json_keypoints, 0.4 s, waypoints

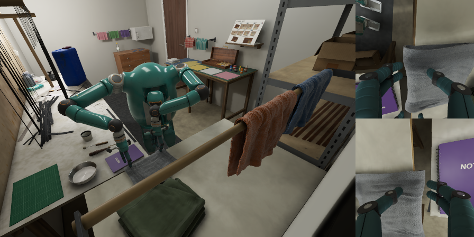R 433 -268 862, 20 4 -98, -94 -26 -21, 47, tips 0 -33 145, 12 32 147, -12 32 146. L 382 -79 862, 25 -11 -96, 94 26 22, 47, tips 0 33 146, 12 -32 147, -12 -32 147. Base. Camera 1133 -182 1554, -80 26 -54, 34 94 -5
{"right": {"points": [408.3, -272.8, 979.6, 464.4, -258.8, 869.3, 401.2, -276.5, 855.3], "thumb": [0.0, -32.6, 145.3], "index": [11.5, 31.5, 146.5], "middle": [-11.5, 31.7, 146.4]}, "left": {"points": [352.1, -66.0, 977.3, 413.8, -69.9, 869.1, 350.6, -87.7, 854.6], "thumb": [0.0, 32.8, 145.7], "index": [11.5, -31.6, 146.7], "middle": [-11.5, -31.7, 146.6]}, "base": [0.0, 0.0, 0.000]}

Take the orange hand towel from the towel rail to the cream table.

{"right": {"points": [419.0, -237.0, 1124.8, 492.7, -223.9, 1024.5, 428.4, -241.9, 1000.1], "thumb": [0.0, -35.0, 145.2], "index": [11.5, 33.6, 146.5], "middle": [-11.5, 33.7, 146.4]}, "left": {"points": [372.0, -25.5, 1121.1, 449.9, -28.8, 1023.1, 385.5, -46.9, 998.5], "thumb": [0.0, 34.7, 145.7], "index": [11.5, -33.6, 146.7], "middle": [-11.5, -33.7, 146.7]}}
